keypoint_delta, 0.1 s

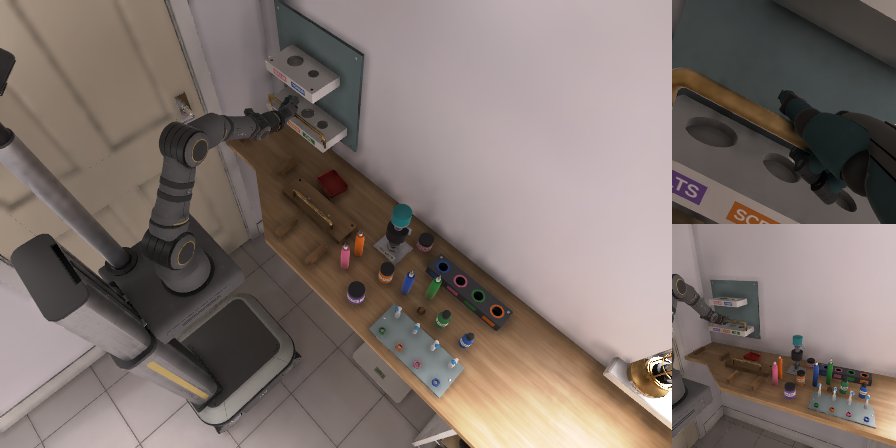R -146 1006 1034, 5 86 50, 74 -37 56, 0, tips 54 80 66, 19 39 47, 4 38 45. Base. Camera 1223, 1 86 52, 100 -1 0

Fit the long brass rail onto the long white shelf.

R494497539503500503509495507t500500501i500501500m500503499
